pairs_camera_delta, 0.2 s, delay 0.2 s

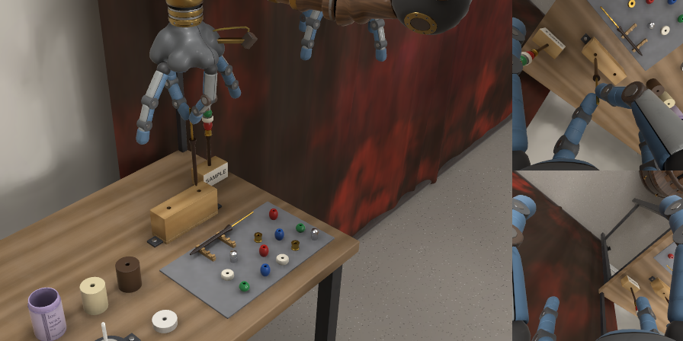R 184 -287 1488, 0 84 55, -73 37 -57, 195, tips 0 -110 179, 109 0 179, 0 109 179, -109 0 179. L -122 -107 1279, -1 84 55, 74 37 -56, 0, tips 0 9 178, 120 0 176, 0 -10 178, -116 0 177. Camera 852, 0 -84 -55

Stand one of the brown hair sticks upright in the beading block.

R: position x=+0 y=+0 z=+0 rotation rx=+0.1 ry=+0.0 rz=+0.0 | L: position x=+4 y=+5 z=+5 thumb thumb_x=+0 thumb_y=-5 thumb_z=-3 index index_x=+0 index_y=+0 index_z=+0 middle middle_x=+0 middle_y=+8 middle_z=-4 ring ring_x=+0 ring_y=+0 ring_z=+0
